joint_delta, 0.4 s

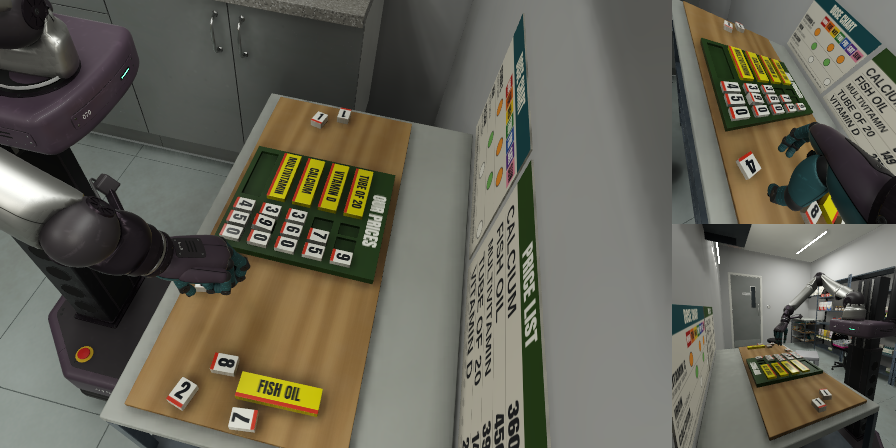R joints 87 60 52 109 -15 26 -79, 419 -210 70, 0 0 -100, 79 62 0, 48, tips 15 16 124, 24 78 126, 6 78 126, -10 42 65, -22 40 59. Torso joints 781. Base. Camera 642 -515 682, -8 61 -79, 97 22 7

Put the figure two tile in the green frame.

R451642530138428927233501t500500500i500500500m500500500r500499501l500499501 B500500500
